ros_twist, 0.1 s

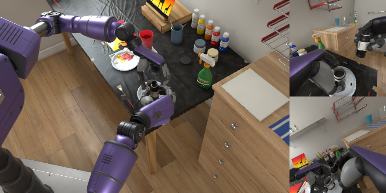R 668 463 203, -33 82 -47, 93 38 0, 39, tips 26 49 217, 41 113 219, 11 114 219, -17 75 98, -39 73 89. L 621 608 63, 7 -50 -86, -99 -14 0, 63, tips 26 -37 218, 41 -125 219, 10 -125 219, -17 -74 98, -39 -73 89. Camera 865 -407 1339, -17 58 -80, 97 22 -5

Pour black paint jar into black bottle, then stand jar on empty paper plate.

right_twist: {linear: {x: 0.000, y: 0.000, z: 0.000}, angular: {x: 0.00, y: 0.00, z: 0.00}}
right_gripper: {position: 0.024}
right_thumb: {thumb_x: 0.000, thumb_y: 0.000, thumb_z: 0.000}
right_index: {index_x: 0.000, index_y: 0.000, index_z: 0.000}
right_middle: {middle_x: 0.000, middle_y: 0.000, middle_z: 0.000}
right_ring: {ring_x: 0.000, ring_y: 0.000, ring_z: 0.000}
right_little: {little_x: 0.000, little_y: 0.000, little_z: 0.000}
left_twist: {linear: {x: 0.000, y: 0.000, z: 0.000}, angular: {x: 0.00, y: 0.00, z: 0.00}}
left_gripper: {position: 0.048}
left_thumb: {thumb_x: 0.000, thumb_y: 0.000, thumb_z: 0.000}
left_index: {index_x: 0.000, index_y: 0.000, index_z: 0.000}
left_middle: {middle_x: 0.000, middle_y: 0.000, middle_z: 0.000}
left_ring: {ring_x: 0.000, ring_y: 0.000, ring_z: 0.000}
left_little: {little_x: 0.000, little_y: 0.000, little_z: 0.000}
